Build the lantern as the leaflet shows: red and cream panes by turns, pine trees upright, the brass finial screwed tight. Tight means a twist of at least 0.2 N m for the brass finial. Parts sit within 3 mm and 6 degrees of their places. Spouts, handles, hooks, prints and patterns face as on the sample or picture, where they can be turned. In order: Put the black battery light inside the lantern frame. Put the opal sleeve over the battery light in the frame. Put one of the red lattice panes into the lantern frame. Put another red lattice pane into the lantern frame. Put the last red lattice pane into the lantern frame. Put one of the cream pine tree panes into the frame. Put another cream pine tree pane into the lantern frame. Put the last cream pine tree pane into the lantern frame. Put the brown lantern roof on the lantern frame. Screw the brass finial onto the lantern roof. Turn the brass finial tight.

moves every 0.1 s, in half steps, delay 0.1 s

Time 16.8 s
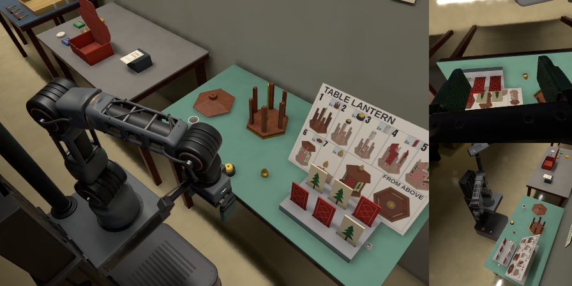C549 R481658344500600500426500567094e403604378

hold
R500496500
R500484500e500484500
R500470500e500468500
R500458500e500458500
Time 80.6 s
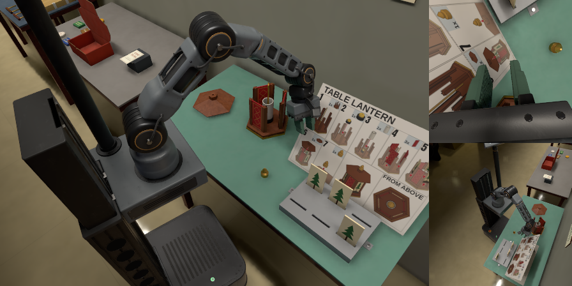C549 R558699431513594469408500461028e488599424

R518518401500470500500
R518516405500470500500
R515514415500472500500
R512512437498480500500
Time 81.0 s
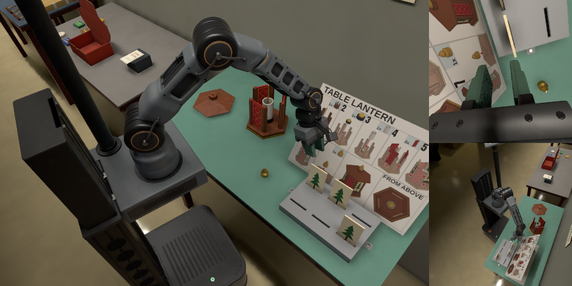C549 R562703409520594473419500441028e490598414

R507508457498488500500
R505504480500494500500
R500500494
hold
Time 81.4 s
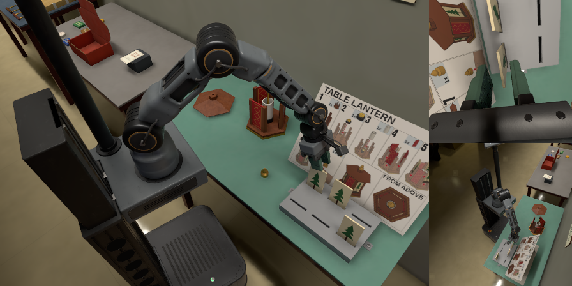C549 R564704400523594475426500433028e491599409

hold
R500518500498500500490
R498536500
R498544502
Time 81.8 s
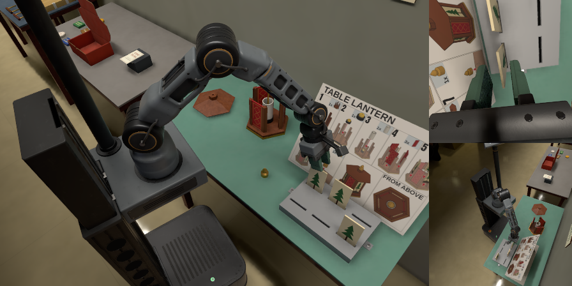C549 R564706399523594474426500432028e492599409

R498536500
R500520500
R500508500
hold
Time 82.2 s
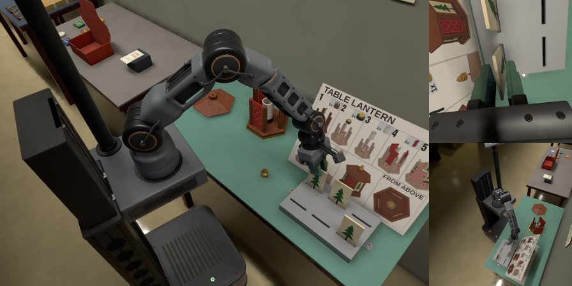C549 R563713399523594474426499433018e495603409

R500500500500500498482
hold
hold
hold
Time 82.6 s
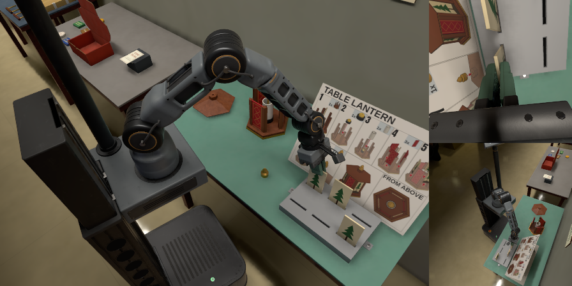C549 R563713399523594474426500433004e495603409

hold
hold
R500478500
R500456502500502500500
R496434506502508500500
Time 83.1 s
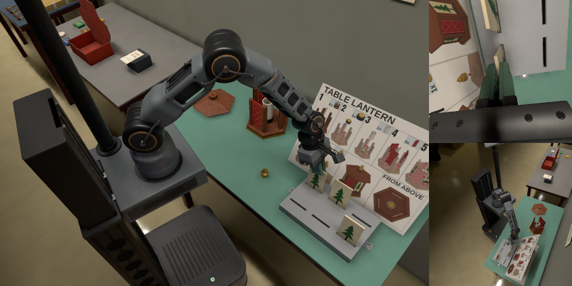C549 R563713399523594474426500433003e494602409

R493422516502514502500
R484420541502522502500
R478426567502528502500
R471436582502530502500
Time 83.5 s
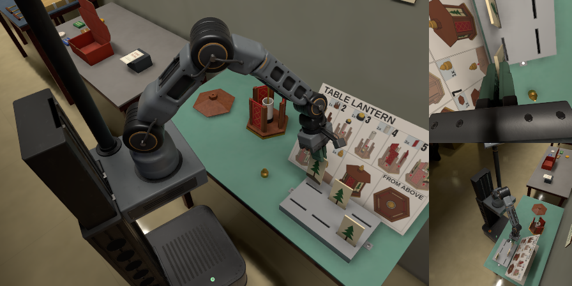C549 R562696404520594473420500440003e487595411

R469440588502530502500
R466446592502530502500
R464450594502530500500
R462456595502528500500
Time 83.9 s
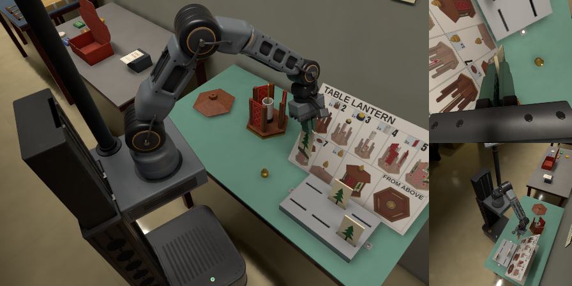C549 R555683422513595471409500459003e480590418

R460460597502528502500
R456466597502530502500
R454470597504530500500
R452474599504530500500
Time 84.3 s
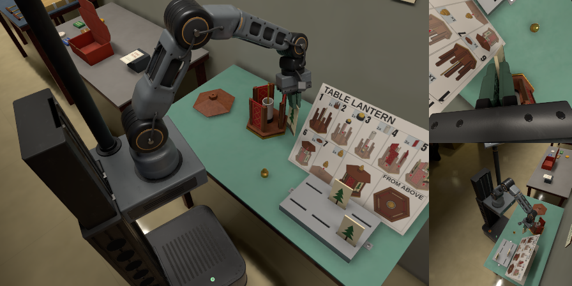C549 R548676440507595470403500476003e475588425

R450480599502530500500
R448488599502530500500
R444492600504528500500
R442498598504528500500
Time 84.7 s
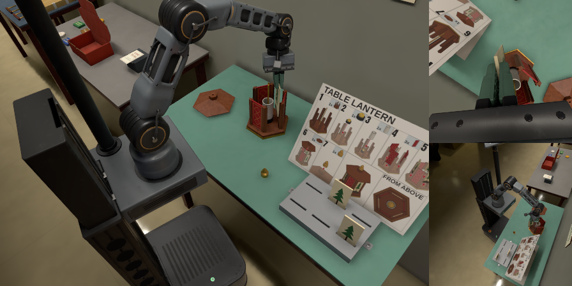C549 R536670463500596471400501501003e472589432

R442504596504528500500
R445508589504528500500
R447510581504526500500
R460508563502520500500
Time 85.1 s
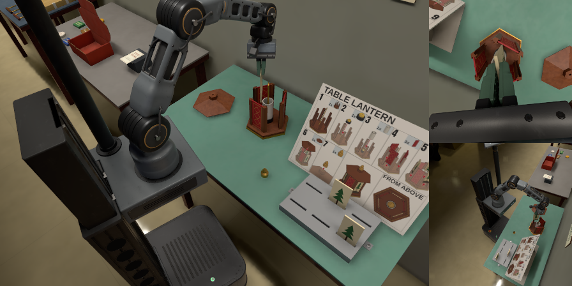C549 R523671483495596474402501521003e469591441

R474506542502512502500
R487504521502506502500
R496502506500502500500
R500500500
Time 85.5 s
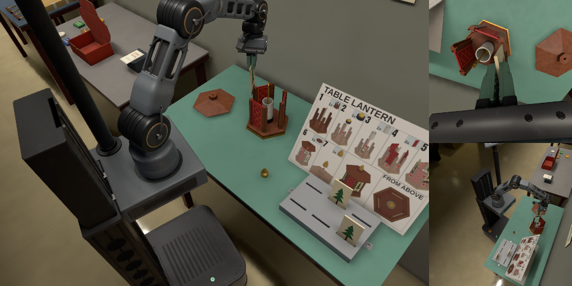C549 R517672493492597476405500531003e468594445

hold
hold
R502502498
R502506498
R502508496
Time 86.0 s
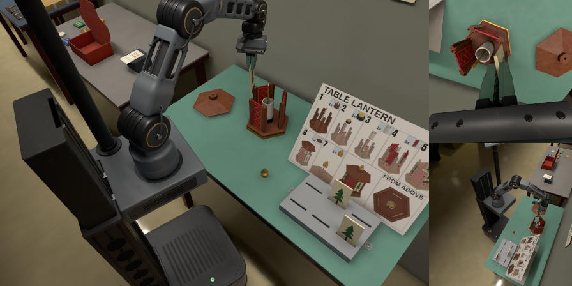C549 R517672493492597475405500531003e468594445

R500506494
R498506494
R498506496498500500500
R500508500
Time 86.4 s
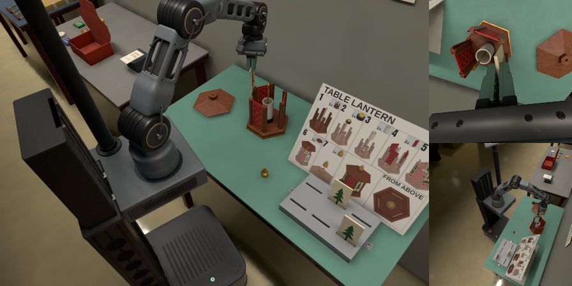C549 R517674492492597475405500531003e469594445

R502510504496500502500
hold
R500502500498500500500
hold
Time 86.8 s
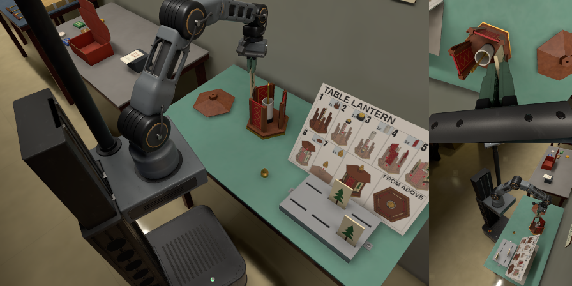C549 R517676493491596474405499531003e470596446

hold
R502512508492500502500
R505528514486500503500
R505550512488500503500
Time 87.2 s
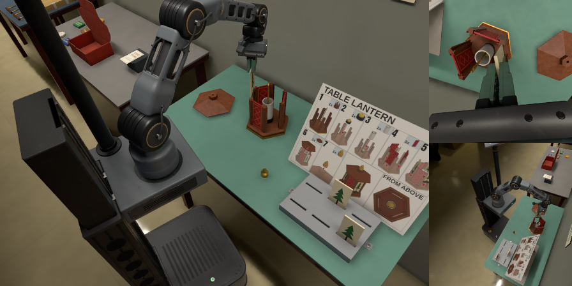C549 R517676493491596472405500531003e470597447

R504564506
R502572502
R502576500500500500500
R500574500
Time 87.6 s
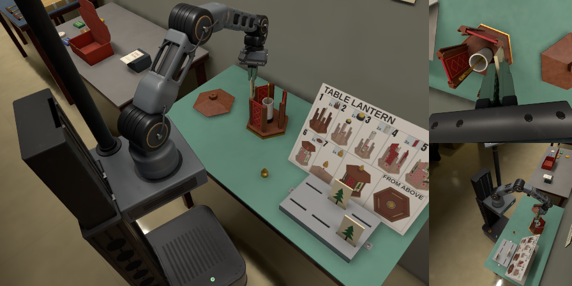C549 R517689495489594467405500531003e474604453

R500570498
R500560500
R502548500
R502530500
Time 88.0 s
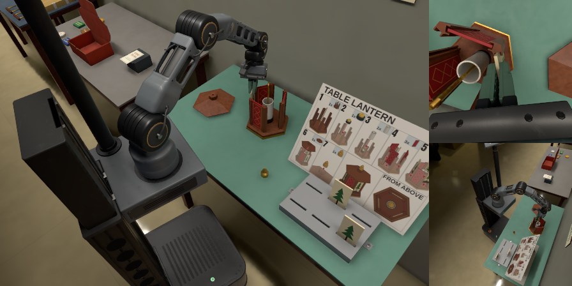C549 R517702495489594467405500531003e477611457

R500516500500500500512
R500508500
hold
hold
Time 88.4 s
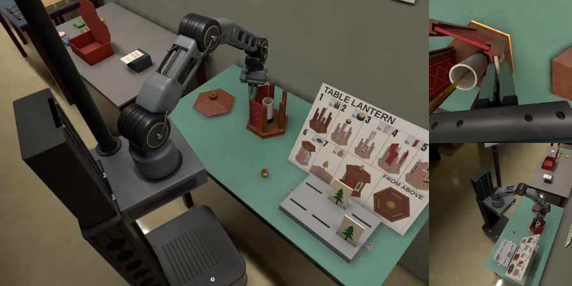C549 R517709495489594467405500532009e478614458

hold
hold
R500480500
R500460498
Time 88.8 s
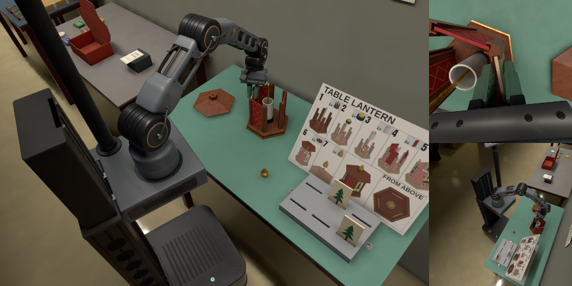C549 R518709495489594467405500532015e478614458

R504444494500494500500
R509442483500488500500
R522454461500482500500
R534474436500478500500
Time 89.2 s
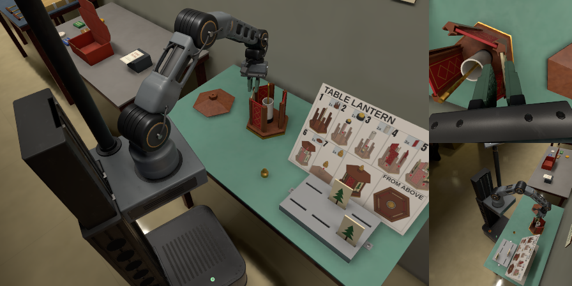C549 R518700494490594467404500529015e476607455

R545494417500476500500
R551504409500476500513
R550508405498476500500
R550508405498474500500
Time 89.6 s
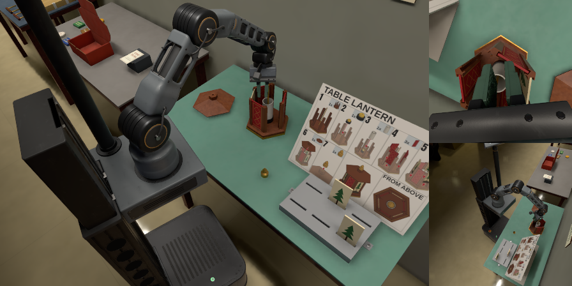C549 R526695480496594466401500513015e478601446

R550510405500474500500
R550508405500476500500
R552508405500476500500
R550508407500476500500
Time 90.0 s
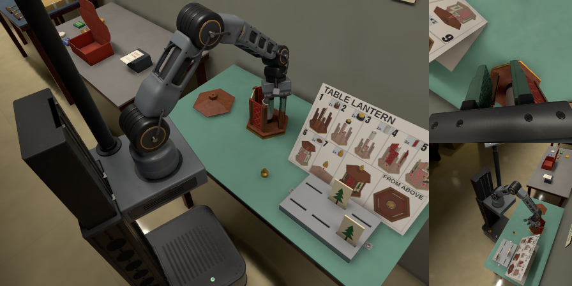C549 R538698457503594466400500492028e481598437

R550508407500476500500
R550508405498476500500
R552508407498476500500
R550510407500476500500
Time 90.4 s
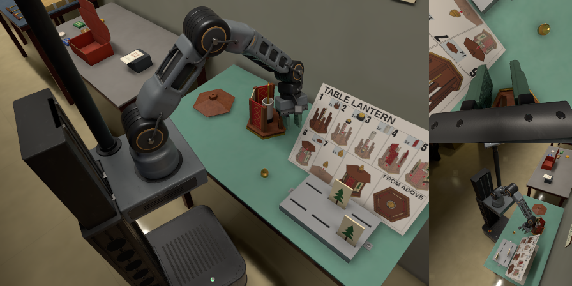C549 R549699437508594467403500475028e485597428

R552508407500476498500
R550508407500476498500
R550508407500476500500
R552508405500476500500
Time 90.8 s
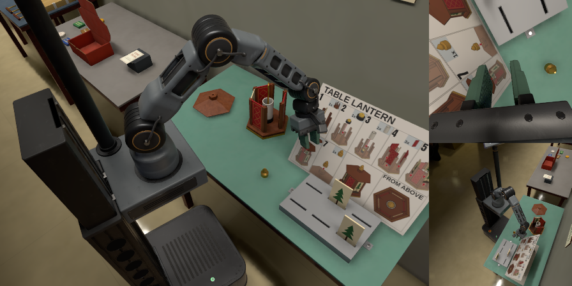C549 R560701417514594469409500458028e490599418

R552508407500476500500
R551510409500476500500
R547508413500476498500
R543506421498478498500
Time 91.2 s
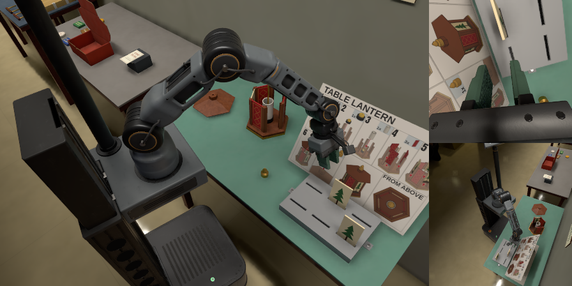C549 R571703397519594472418500443028e495603408

R532504440498484500500
R522504461500490500500
R511502481
hold
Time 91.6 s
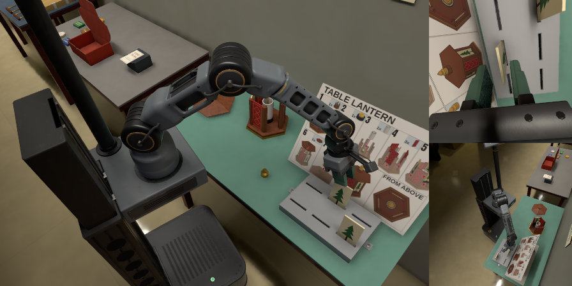C549 R578704384522594474425500433028e498608401

R500500500
hold
R500504500500500500490
R498518502
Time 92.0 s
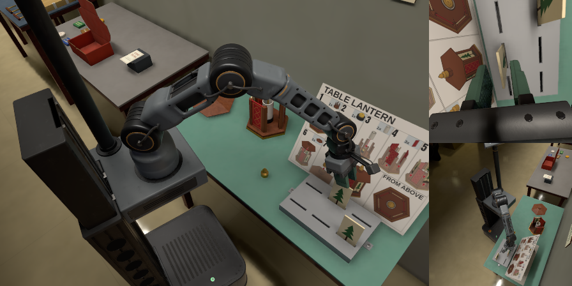C549 R579705383523594475426500433028e498608400

R496536502
R498542500
R500536500
R500522500
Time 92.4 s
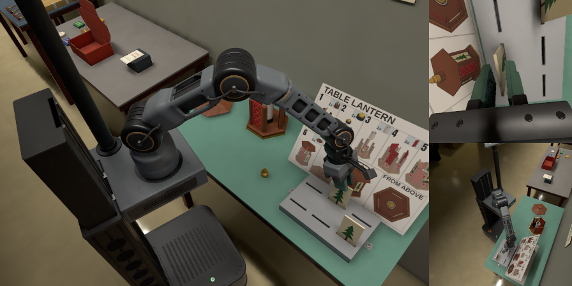C549 R578712383523594475426500433018e500611400

hold
hold
R500500500500500500482
hold
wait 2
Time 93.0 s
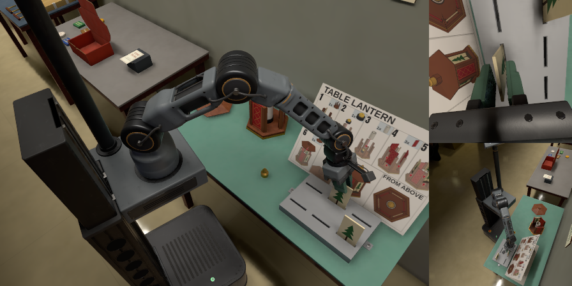C549 R578713383523594475426500433018e501612400

hold
hold
hold
hold
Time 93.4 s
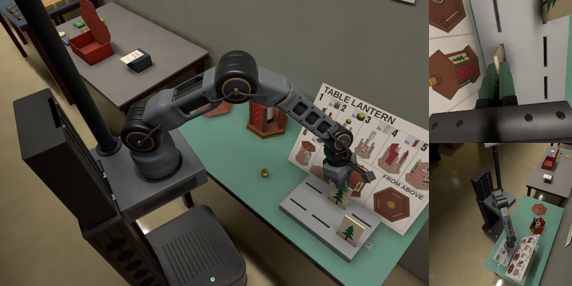C549 R578713383523594475426500433003e501612400

R500478500
R498454502
R497428512
R492416527
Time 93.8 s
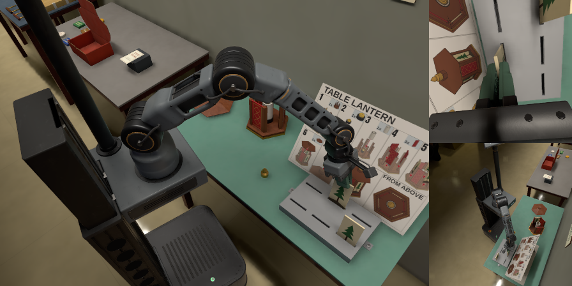C549 R578707383523594475426500433003e500610401

R485416553500500502500
R479424575
R475434590502502502500
R476440594
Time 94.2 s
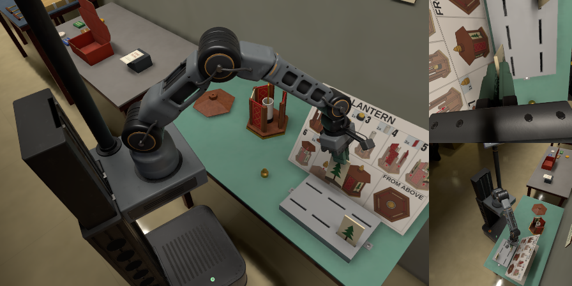C549 R575690396523594475426500433003e492600406

R474442596502500502500
R474444596502500502500
R474446598502500502500
R474450600502500502500
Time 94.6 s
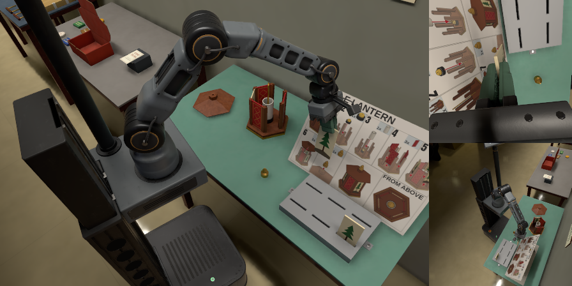C549 R569678416521595476426500433003e484593413

R472458602502500502500
R472464604502500502500
R472472606502500502500
R471478610502500502500
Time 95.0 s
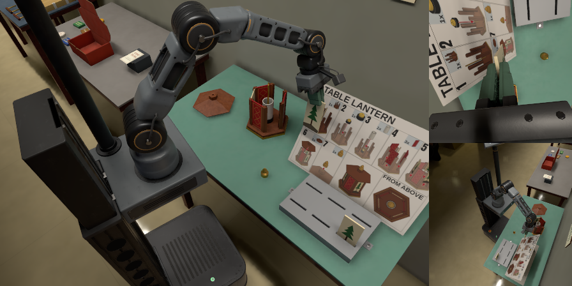C549 R564670435520595477426500433003e479590421

R469488610502502502500
R471494610504502502500
R471500610
R471506608502500502500
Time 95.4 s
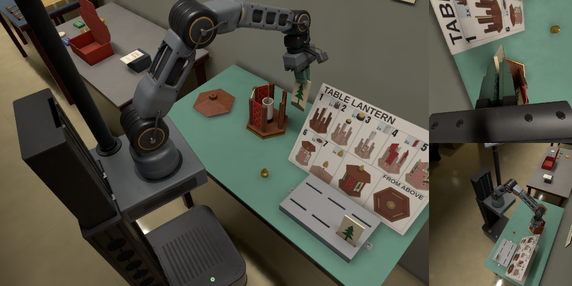C549 R556667462519596479425500434003e477592430

R471514610
R471518610502500502500
R472518604
R474514594
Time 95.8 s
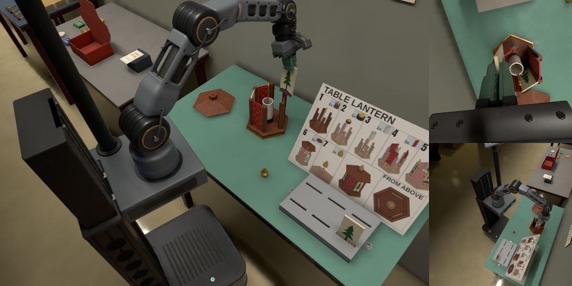C549 R550670485517596480425500434003e478598441

R480512573502500500500
R487508549
R495502522
R498500506502500502500
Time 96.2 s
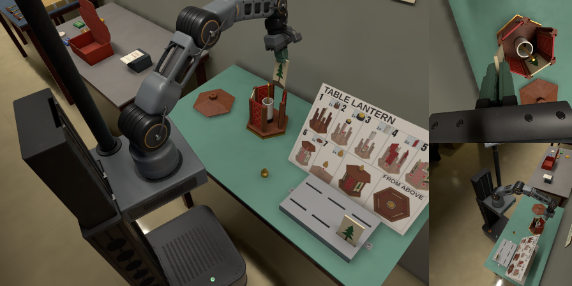C549 R546672499518596480425500434003e478605450

R500500500
hold
hold
R500504500
R502508502
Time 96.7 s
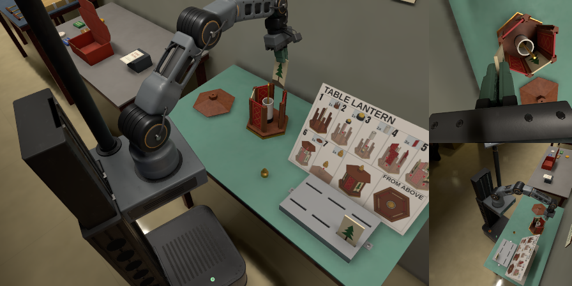C549 R546672499517597481425500434003e479606450

R502508500
R504506498
R504506496
R502506496
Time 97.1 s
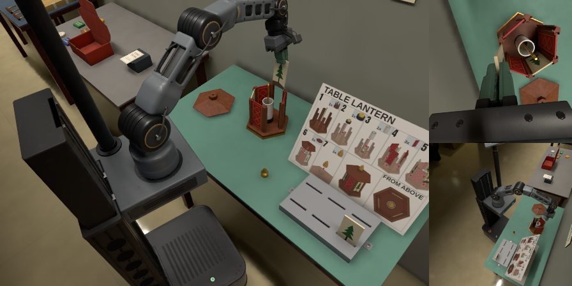C549 R546673499517597481425500434003e479606450

R500508500500500498500
R498510502498500496500
hold
hold
